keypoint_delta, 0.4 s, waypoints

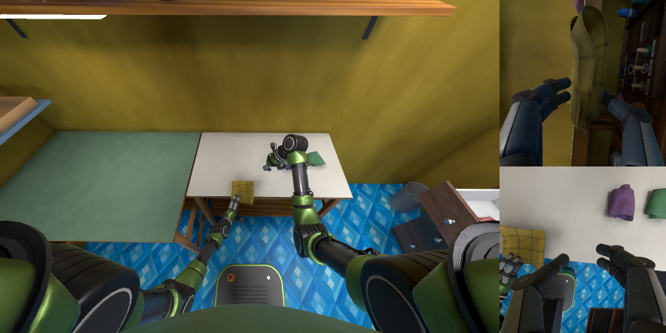R 131 700 493, 10 95 29, 96 -17 23, 40, tips 0 -29 146, 12 28 146, -12 28 146. L -68 916 423, 36 -1 93, 0 100 1, 33, tips 0 24 144, 12 -25 146, -12 -25 146. Base. Head 0 54. Camera 907, 0 81 58, 100 0 0

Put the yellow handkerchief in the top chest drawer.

R500500500496501499504499501t500500499i500501500m500500500 L500498500501504500500495500t500503502i500499501m500499501 B500500500
